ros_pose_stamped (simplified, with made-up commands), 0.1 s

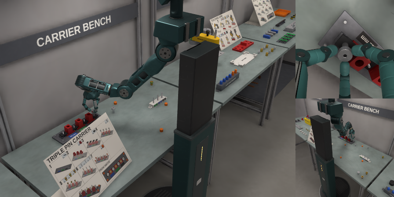R 525 168 76, 0 -1 -100, -24 97 -1, 28, tips 0 -23 151, 19 11 151, -18 10 150. Base. Camera -857 1192 1174, 57 -64 -52, -75 -66 -1
pose: {position: {x: 0.5252, y: 0.1677, z: 0.0764}, orientation: {x: -0.119, y: 0.993, z: -0.003, w: 0.001}}
gripper: {position: 0.0276}
thumb: {thumb_x: 0.0000, thumb_y: -0.0232, thumb_z: 0.1511}
index: {index_x: 0.0193, index_y: 0.0111, index_z: 0.1507}
middle: {middle_x: -0.0181, middle_y: 0.0105, middle_z: 0.1503}
base: {forward: 0.0000, left: 0.0000, turn_left: 0.000}

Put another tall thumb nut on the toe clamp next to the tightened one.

pose: {position: {x: 0.5260, y: 0.1603, z: 0.0911}, orientation: {x: -0.117, y: 0.993, z: -0.003, w: 0.001}}
gripper: {position: 0.0319}
thumb: {thumb_x: 0.0000, thumb_y: -0.0252, thumb_z: 0.1511}
index: {index_x: 0.0217, index_y: 0.0126, index_z: 0.1514}
middle: {middle_x: -0.0206, middle_y: 0.0120, middle_z: 0.1510}
